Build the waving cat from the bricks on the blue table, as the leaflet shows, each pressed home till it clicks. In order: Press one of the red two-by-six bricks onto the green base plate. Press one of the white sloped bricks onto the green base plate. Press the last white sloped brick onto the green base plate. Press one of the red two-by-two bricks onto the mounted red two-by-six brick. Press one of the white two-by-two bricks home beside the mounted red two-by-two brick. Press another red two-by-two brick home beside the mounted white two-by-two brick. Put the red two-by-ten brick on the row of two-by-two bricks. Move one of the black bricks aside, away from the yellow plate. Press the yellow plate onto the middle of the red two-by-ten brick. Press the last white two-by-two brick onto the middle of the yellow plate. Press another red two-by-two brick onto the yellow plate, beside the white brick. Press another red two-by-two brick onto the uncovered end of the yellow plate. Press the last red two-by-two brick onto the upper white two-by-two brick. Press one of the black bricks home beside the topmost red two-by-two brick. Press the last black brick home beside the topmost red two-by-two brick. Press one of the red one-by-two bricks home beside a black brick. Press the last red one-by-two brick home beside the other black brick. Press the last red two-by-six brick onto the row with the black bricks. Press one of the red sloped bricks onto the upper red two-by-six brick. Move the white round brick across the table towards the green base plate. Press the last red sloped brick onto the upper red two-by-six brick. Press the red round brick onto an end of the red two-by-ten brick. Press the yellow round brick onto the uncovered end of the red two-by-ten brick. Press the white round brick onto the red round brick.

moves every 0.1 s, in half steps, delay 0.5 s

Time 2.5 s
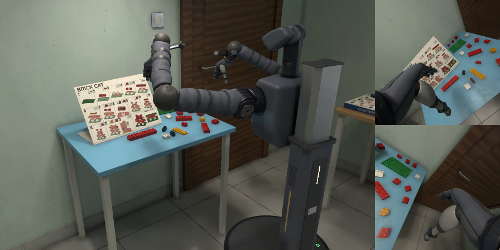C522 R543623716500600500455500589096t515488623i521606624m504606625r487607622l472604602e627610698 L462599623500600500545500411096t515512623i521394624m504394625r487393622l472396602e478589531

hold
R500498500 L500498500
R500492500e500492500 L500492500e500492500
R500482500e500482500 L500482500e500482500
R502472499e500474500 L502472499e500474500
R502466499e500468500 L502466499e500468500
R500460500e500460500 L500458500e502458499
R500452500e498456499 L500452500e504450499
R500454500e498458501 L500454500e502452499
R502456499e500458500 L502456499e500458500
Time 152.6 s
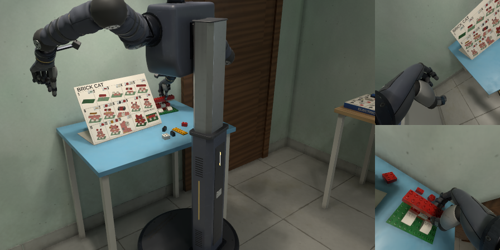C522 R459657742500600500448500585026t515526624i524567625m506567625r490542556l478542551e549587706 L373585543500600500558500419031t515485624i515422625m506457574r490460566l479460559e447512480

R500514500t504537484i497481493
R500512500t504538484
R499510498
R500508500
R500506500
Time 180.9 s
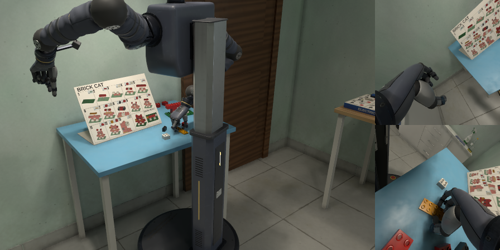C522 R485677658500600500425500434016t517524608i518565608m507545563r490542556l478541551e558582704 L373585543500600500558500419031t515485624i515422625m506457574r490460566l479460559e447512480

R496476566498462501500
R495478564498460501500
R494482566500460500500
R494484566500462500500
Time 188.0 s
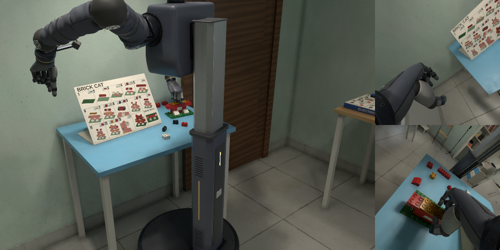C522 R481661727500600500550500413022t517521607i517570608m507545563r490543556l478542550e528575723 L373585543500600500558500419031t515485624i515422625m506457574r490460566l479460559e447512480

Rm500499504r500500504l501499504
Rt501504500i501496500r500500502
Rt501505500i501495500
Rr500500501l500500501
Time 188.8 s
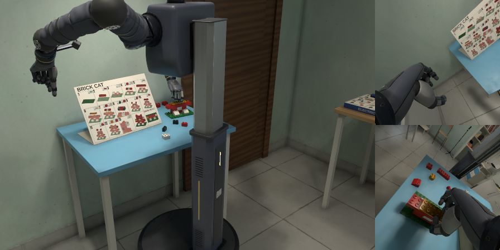C522 R481660728500600500550500413019t517523607i517570608m506544574r490540565l479539559e529574724 L373585543500600500558500419031t515485624i515422625m506457574r490460566l479460559e447512480

Rt500501499i501496499m500500499r500500499l500500499
Rt500501500i500499500m499500500r499500500l501500500
Rt500502500i500498500r500500499
Ri499502501m500500501r500500501
hold
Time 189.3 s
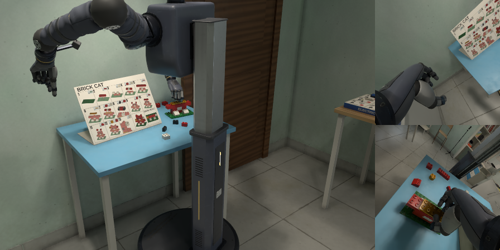C522 R481660728500600500550500413011t517528607i517565608m507544574r490540566l479539560e529574724 L373585543500600500558500419031t515485624i515422625m506457574r490460566l479460559e447512480

Ri500501500
R500506500
R500512500
R500516500
R502518499t500499501
R502524499
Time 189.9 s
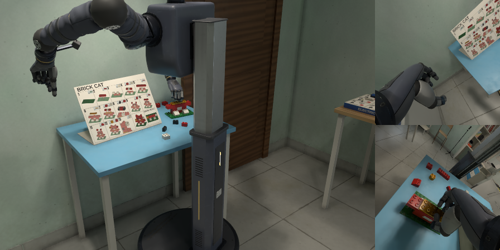C522 R481660728500600500550500413009t517530606i518564608m506544574r490540566l479539560e529574724 L373585543500600500558500419031t515485624i515422625m506457574r490460566l479460559e447512480

R503530497
R503534497
R503534497t500499503r500500499
R503532497t500501503i500497501m500500498r500500497l500500498
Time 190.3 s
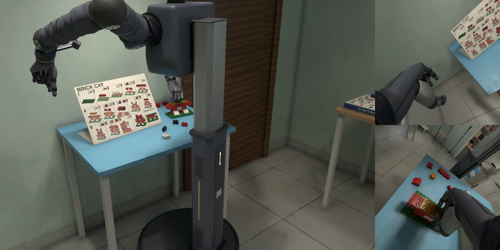C522 R481661728500600500550500413008t517531604i518564607m506544574r490540566l479539560e528575723 L373585543500600500558500419031t515485624i515422625m506457574r490460566l479460559e447512480

R503530497t500504502i500495500m500500497l500500497
R504520499t501505502i501493500m500500497r500500497
R504510499m500500497r500500497l501500497
R504500499m500500497r500500497
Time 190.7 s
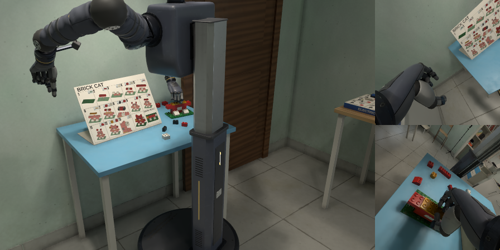C522 R481663728500600501549501413008t518531602i518564606m506544574r490540566l479539560e527576723 L373586543500600500558500419031t515485624i515422625m506457574r490460566l479460559e447512480

R504492501t500502502i500496499m500500497r500500497l501501498
R502486501t499501502i500497499m500500497r500500497l500500498
R500482500t499498502i499501501m500500497l500500498
Rt499493502i499506502m500500506r500500505l500500504
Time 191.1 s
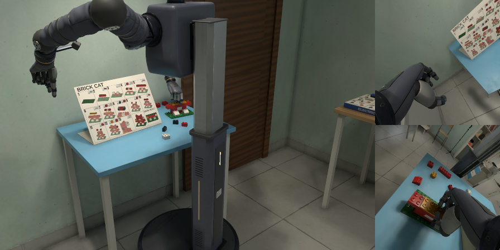C522 R481663728500600501550501413005t518533601i518563605m506544572r490540563l479539557e527576723 L373586543500600500558500419031t515485624i515422625m506457574r490460566l479460559e447512480

Rl500500505
hold
hold
Rr500500501l500500501
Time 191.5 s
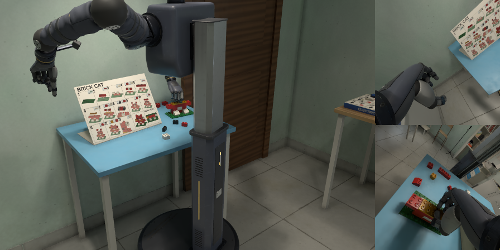C522 R481661728500600500550500413000t518536604i519559605m506544568r490540560l479540554e529575723 L373585544500600500558500419031t515485624i515422625m506457574r490460566l479460559e447513480

Rr500500501l500500501
hold
hold
Rt499492502i499507500
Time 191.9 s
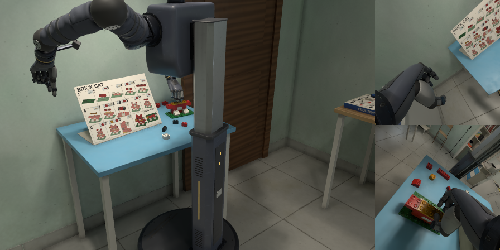C522 R481660728500600500550500413010t517529606i518565607m506543573r490540565l479539558e529574723 L373585543500600500558500419031t515485624i515422625m506457574r490460566l479460559e447512480

hold
Rt499494500
hold
Rt500500499
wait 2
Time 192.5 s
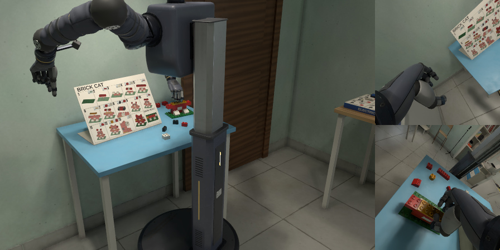C522 R481660728500600500550500413012t517528607i517566607m506544574r490540566l479539559e529574723 L373585543500600500558500419031t515485624i515422625m506457574r490460566l479460559e447512480

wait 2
R500504500
R493504498
R481498493
R479496493
R488498495
hold
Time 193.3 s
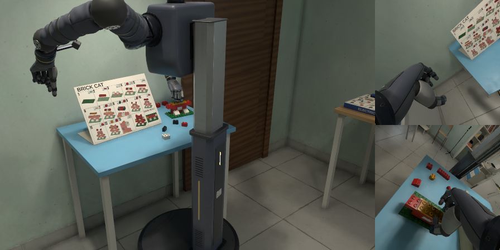C522 R481660728500600500550500413021t517522607i517572607m506544574r490540566l479539559e529574723 L373585543500600500558500419031t515485624i515422625m506457574r490460566l479460559e447512480

hold
hold
Rt501505500i501495500
hold
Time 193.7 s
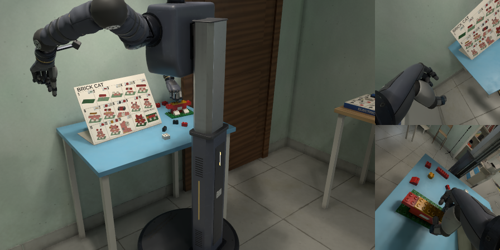C522 R478660727500600500550500413021t517522607i517572607m506544574r490540566l479539559e527575723 L373585543500600500558500419031t515485624i515422625m506457574r490460566l479460559e447512480

hold
Rt500502500i500496501
hold
Rt500502500i500498500
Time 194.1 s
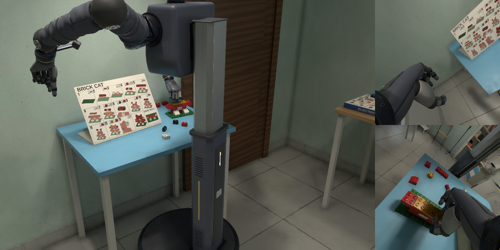C522 R478660726500600500550500413021t517522607i517572607m506544574r490540566l479539559e527576723 L373585543500600500558500419031t515485624i515422625m506457574r490460566l479460559e447512480

Rt500499499i500498499
Rt500502499i501496498m500500499r500500499l500500499
Rt500499500i500499500m500500501r499500500l501500500
Rt500503499i500498499m500500499r500500499l500500499
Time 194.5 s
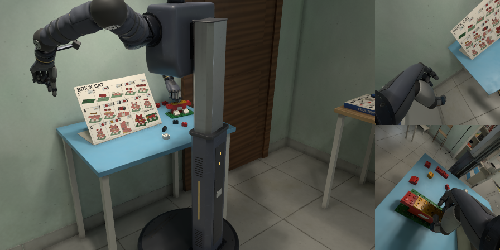C522 R478660726500600500550500413013t517527607i518567608m506544574r490540566l479539559e527576723 L373585543500600500558500419031t515485624i515422625m506457574r490460566l479460559e447512480

Rt500501501i499502501m500500501r500500501l500500501
Rt500501500
R500502500
R500508500i500501500
R500514500
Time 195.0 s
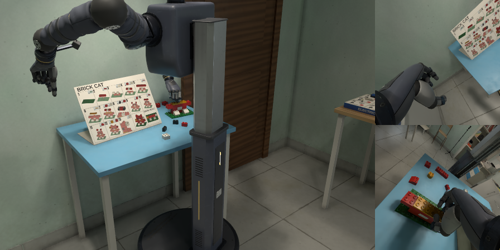C522 R478660726500600500550500413010t517528606i518563607m507544574r490540565l479539559e527576723 L373585543500600500558500419031t515485624i515422625m506457574r490460566l479460559e447512480

R500518500
R500520500
R501522498t500499502
R501526498t500499502
R503532497t500497503i500501501
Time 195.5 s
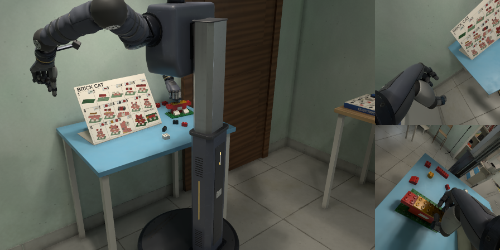C522 R478660726500600500550500413009t517530606i518564608m507544574r490540566l478539560e527576723 L373585543500600500558500419031t515485624i515422625m506457574r490460566l479460559e447512480

R503534497498498501500t500500503i500499501m500500499r500500499l501500499
Rt500502503i500496501m500500497r500500497l501500497
R504526499t500505502i500493500
R504514499t500507502i501491499m500500497r500500497l501500497
